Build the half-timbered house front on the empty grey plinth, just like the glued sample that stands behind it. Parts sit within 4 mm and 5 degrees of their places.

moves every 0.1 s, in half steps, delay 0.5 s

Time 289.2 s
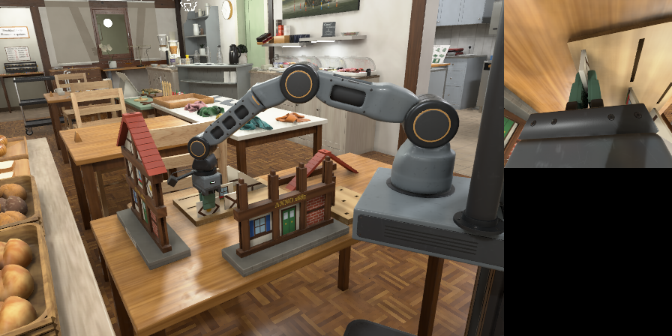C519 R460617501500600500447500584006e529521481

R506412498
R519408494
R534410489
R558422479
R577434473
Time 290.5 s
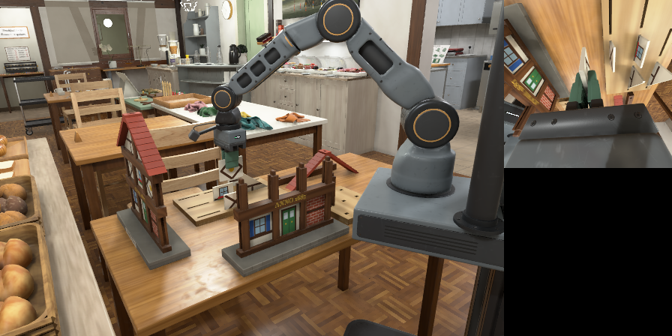C519 R483580493499600500447500585005e552484474

R601442463
R598448464
R585466470
R564490477
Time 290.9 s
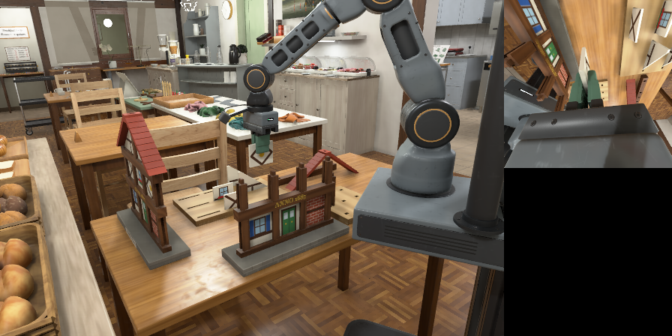C519 R505567485499600500447500585005e574470467

R539520485
R524540490
R511538496
R504526499
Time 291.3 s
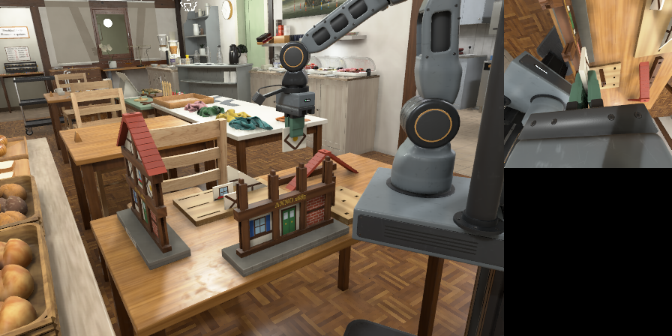C519 R527555477499600500447500585005e601465460

R500514500
R500506500
R500502500
hold
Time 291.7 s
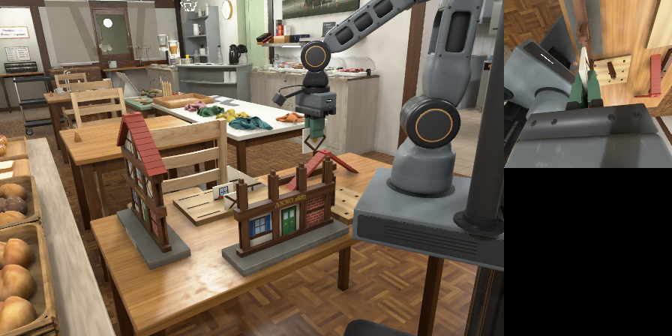C519 R537557474500600500447500585005e610466458

hold
R498502501
R498506501
R498508501500502500500
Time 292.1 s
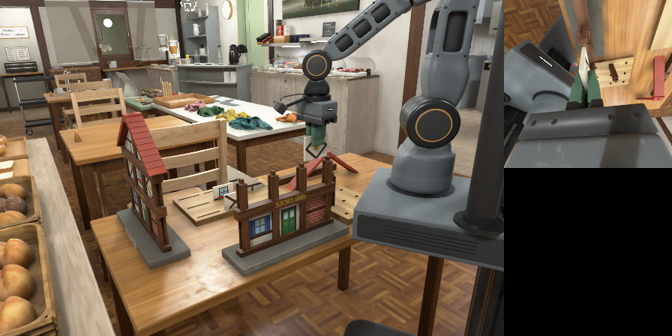C519 R537561474500600500447500585005e608466459

R500510500
R500510500
R500510500
R500510500
R500510500
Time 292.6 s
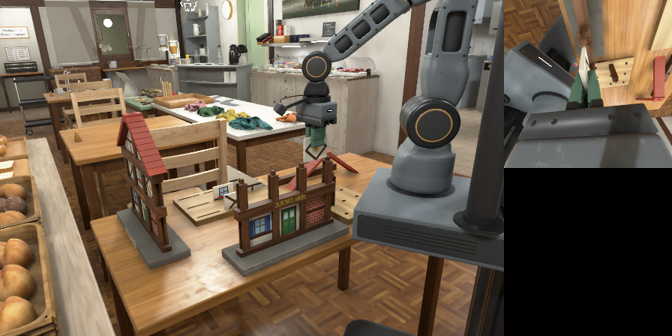C519 R537562474500600500447501585005e607466459

R500510500
R500510500
R500506500
hold
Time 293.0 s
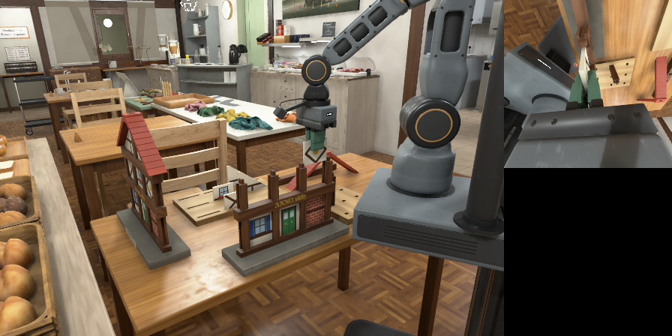C519 R537564474500600500447500585005e606465459

hold
R500520500
R500540500
R500550500
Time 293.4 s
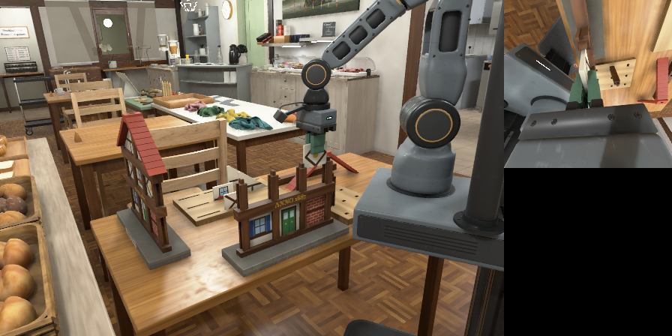C519 R537566474500600500447500585005e604465460

R500550500
R500542500
R500530500
R502518499
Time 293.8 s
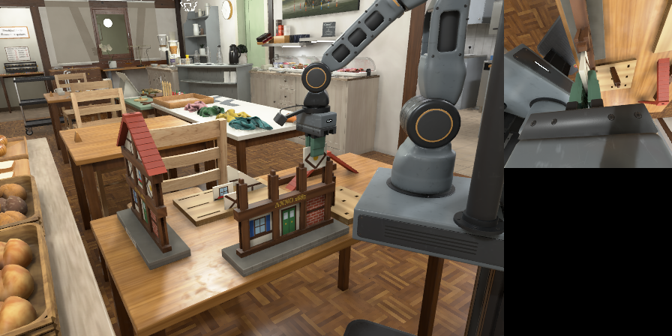C519 R537569474500600500447501585005e603465460

R500510500500500500517
hold
hold
hold
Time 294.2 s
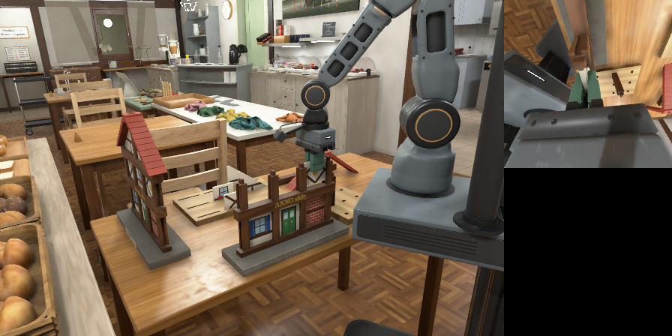C519 R537579474501600500447501585005e594466462

hold
hold
hold
hold
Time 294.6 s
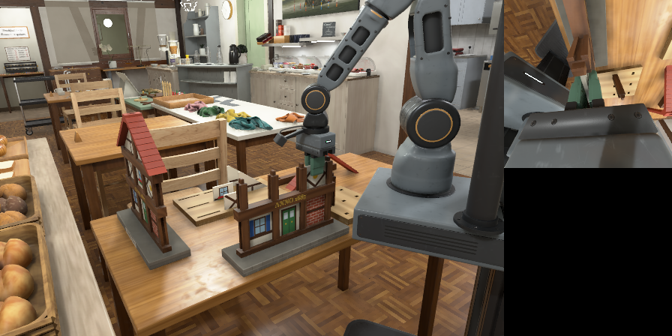C519 R537581474500600500447500585012e591466462

R500482500
R502460499
R503432501
R499416503
R490420508
R480442517500500500504
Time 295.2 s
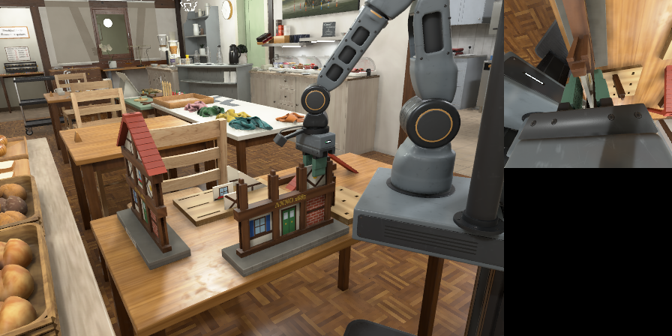C519 R537581474500600500447500585022e591466462

R464476531
R449506544
R433532558
R421548566
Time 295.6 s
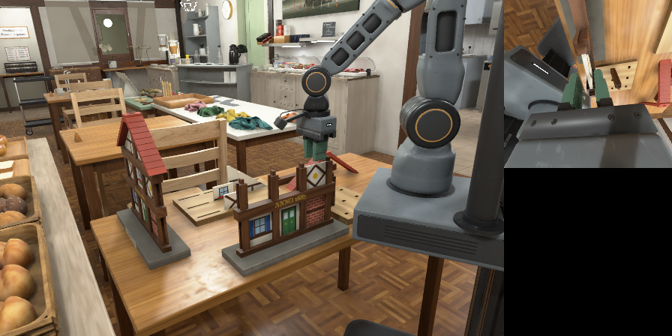C519 R537568474500600500447500585022e603465460

R414556572
R412558573
R414558572
R414558572501498502500
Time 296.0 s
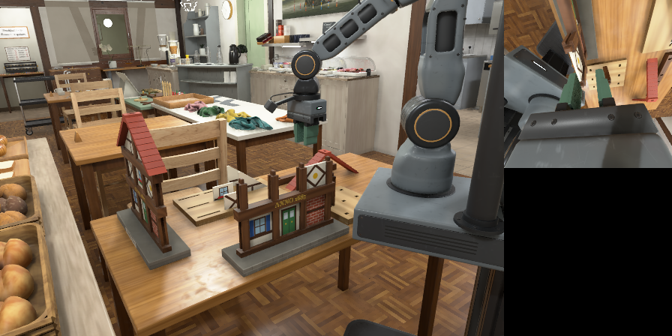C519 R530561480500600500447500585026e599465461

R414556572
R414556572
R414556572
R414556572
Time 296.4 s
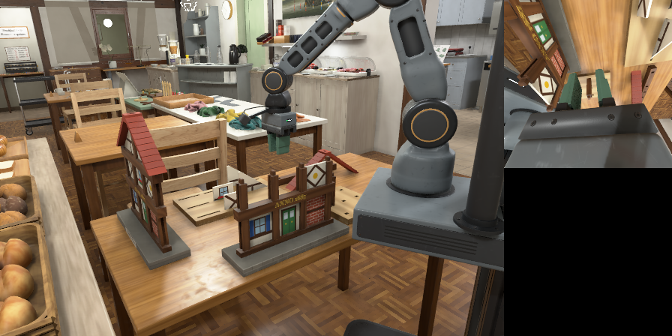C519 R513573494501600499447501585026e575470470

R416558572
R419558569
R433556558
R450550541
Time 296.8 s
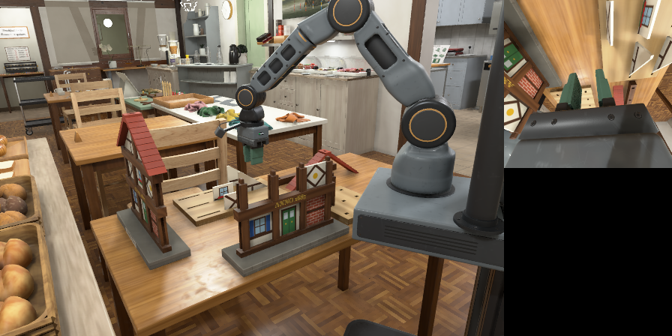C519 R494585510501600499447501585026e556484482

R472538524
R487526511
R495514504
hold
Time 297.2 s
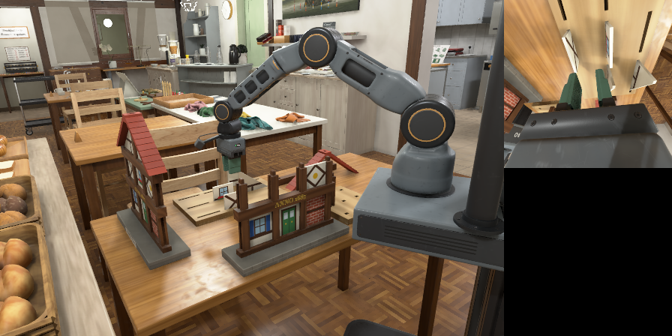C519 R476597525501600499447501584026e541504492

R499502498
hold
hold
hold
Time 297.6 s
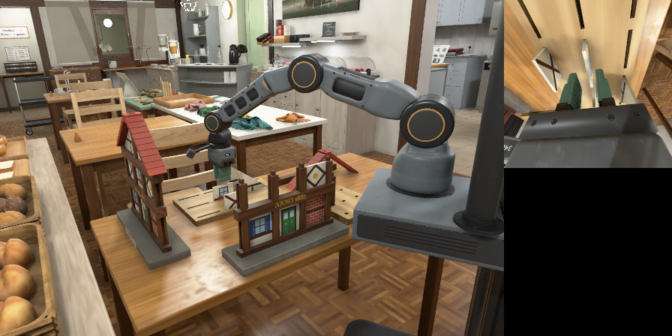C519 R470606531500600499447501585026e536517495

R502520499
R502538499
R502544499
R500536500500498500474
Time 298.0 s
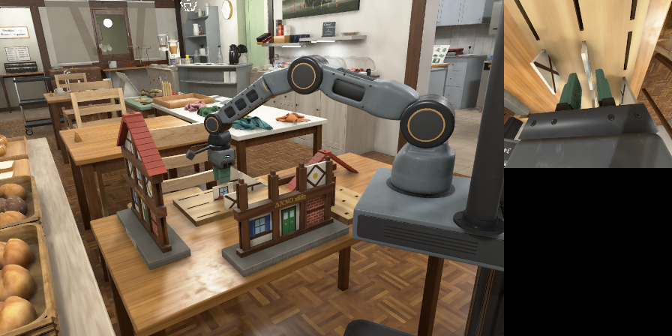C519 R469607531500600499447501585026e536518495

R500526500
R500516500
hold
hold
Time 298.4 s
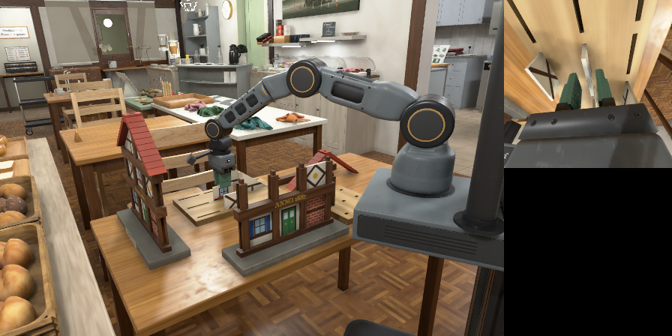C519 R469612531500600499447501585026e535520496

hold
hold
R500500500
hold
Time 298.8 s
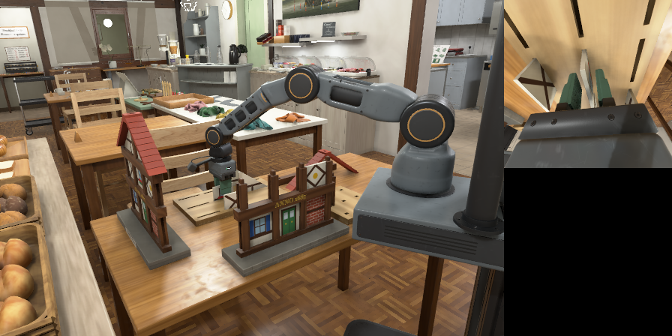C519 R470617531500600499446501584024e534524496

hold
R500482500
R502460499
R504436494
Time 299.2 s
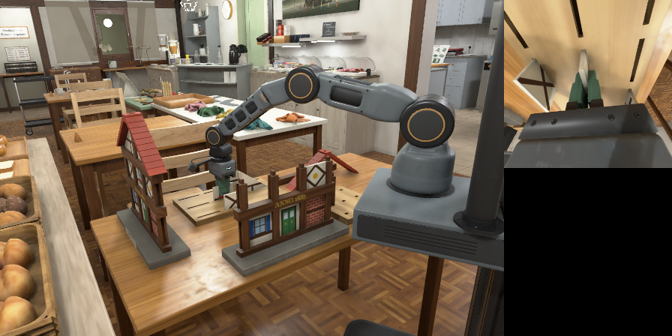C519 R470617531500600499446501584006e534524496

R509422489
R518418473
R532422456
R546432436
R555436423
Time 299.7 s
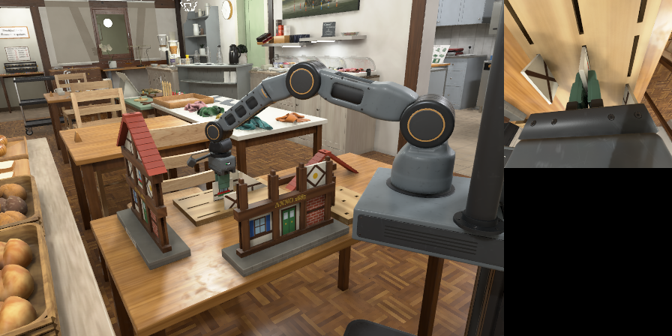C519 R470611531500600499446500584005e535521496

R561438415
R562438412
R562440412
R562440412
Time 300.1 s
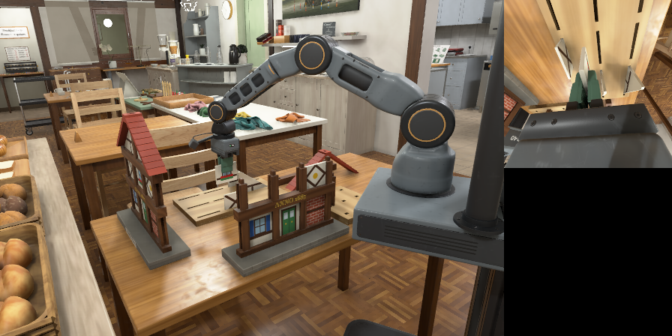C519 R475594524499600500446500584005e540505491

R562438412
R562438412
R562440412
R562440412
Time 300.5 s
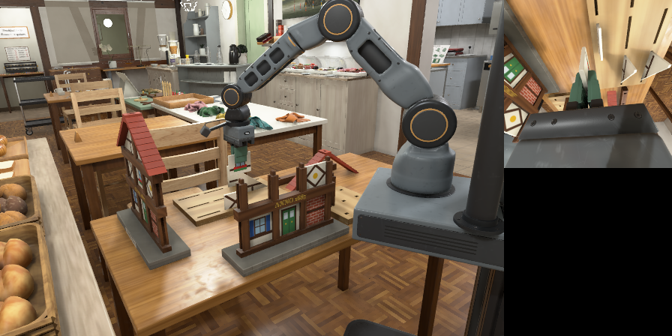C519 R487581506499600500446500584005e552486481

R561440415
R557444418
R550462429
R539484445
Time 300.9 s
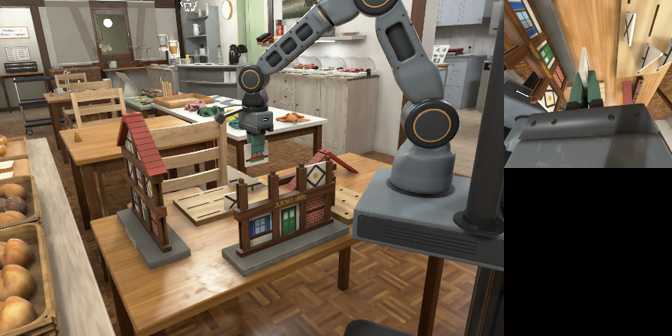C519 R500568487500600500446500584005e568473470

R525512462499502498500
R515532476
R507534489
R503524497
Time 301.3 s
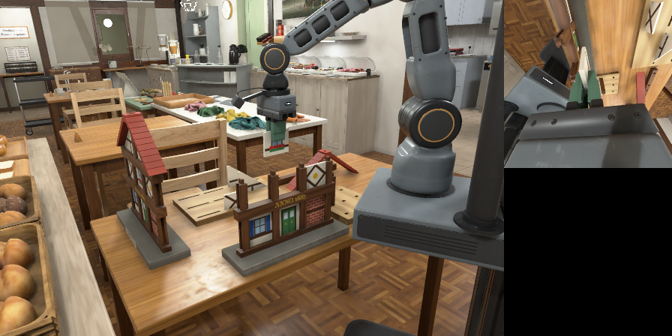C519 R513555469500600500446500584005e587467462

R500512500
R500506500
R500502500
hold
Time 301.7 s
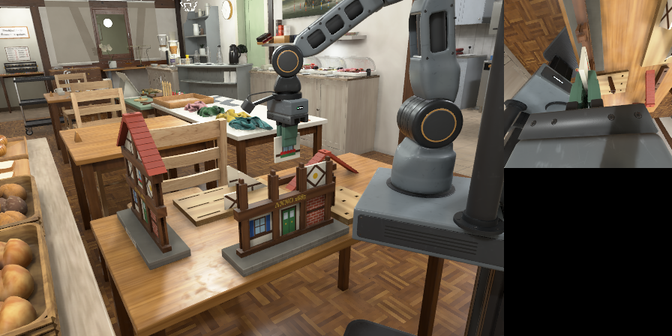C519 R518559462501600500447500585005e592466460

hold
R499502498
R499506498
R498510501
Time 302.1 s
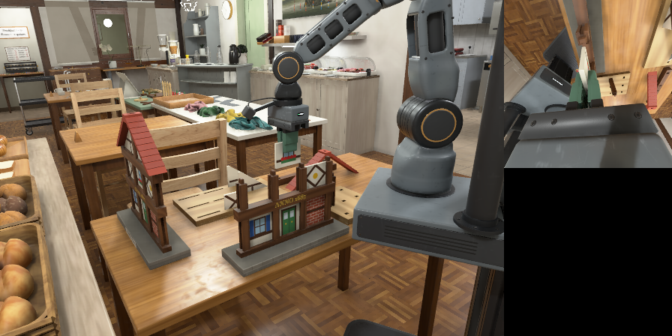C519 R518561462500600500447500584005e591466460

R498510501
R500510500
R500510500
R500510500
R500510500
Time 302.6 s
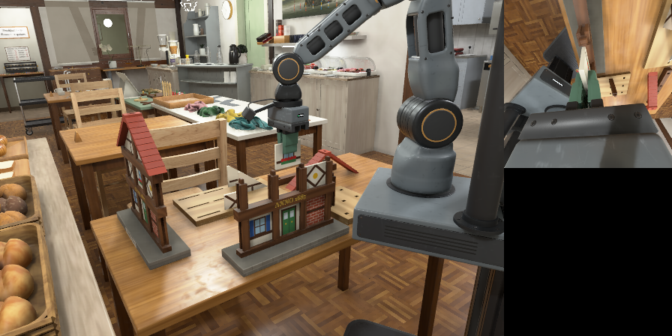C519 R518562462500600500446500584005e590466460

R500510500
R500508500
R500506500
hold
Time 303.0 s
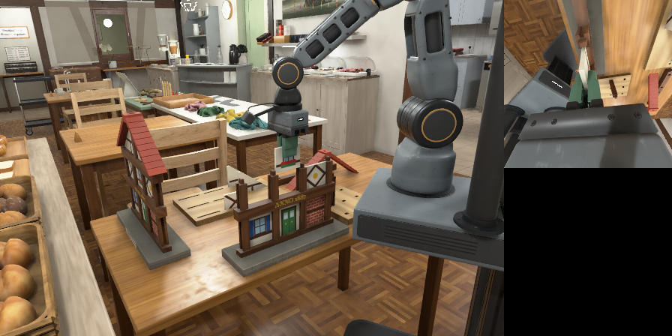C519 R518564462500600500446500584005e589466460

hold
hold
R500520500
R500540500
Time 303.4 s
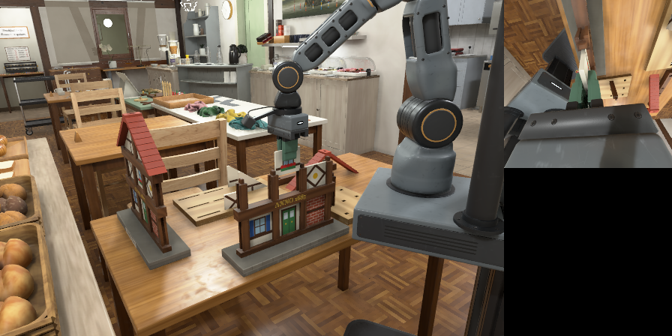C519 R518566462500600500446500584005e587467460

R500552500
R500550500
R500540500
R500530500
R500518500
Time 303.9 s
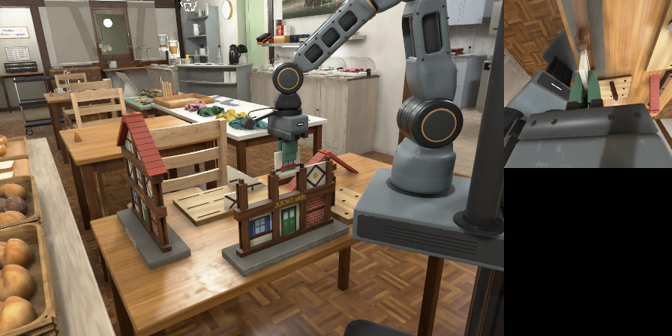C519 R518568462500600500447500584005e586467460

R500510500500500500517
hold
hold
hold
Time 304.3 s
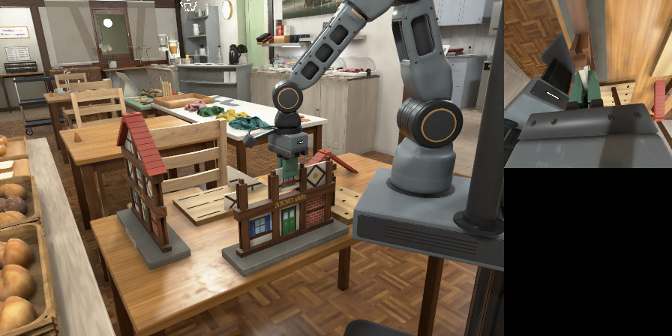C519 R518578462501600500447500584005e579469461

hold
hold
hold
hold
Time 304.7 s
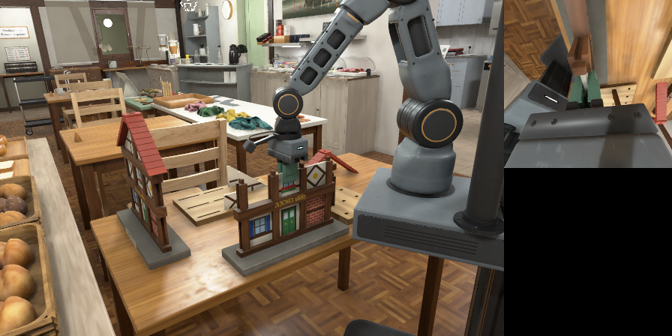C519 R518581462500600500447500585005e577469461

R501482502
R501460502
R500432500
R500416500
R496420508
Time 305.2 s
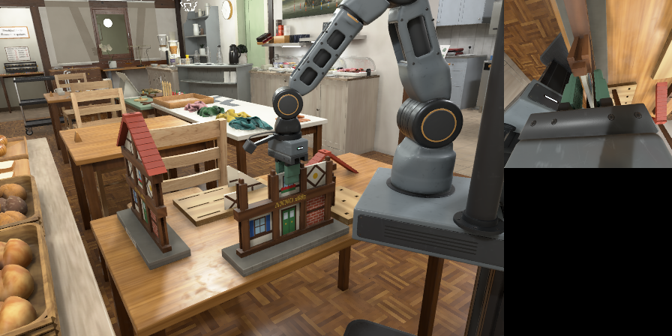C519 R518581461501600500447500585022e577469461

R489438516500500500504
R476472531
R467504547
R455534563
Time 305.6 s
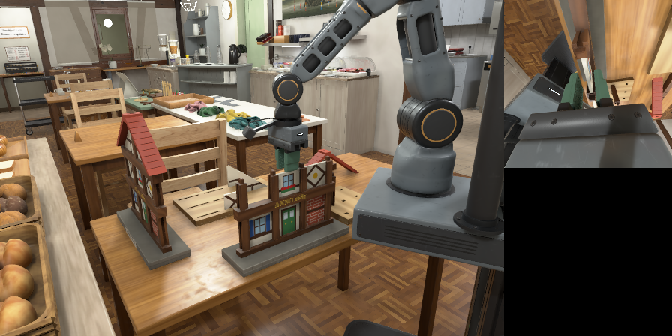C519 R518571462500600500447500585022e583468460

R445554575
R440564581
R439566583
R439566583
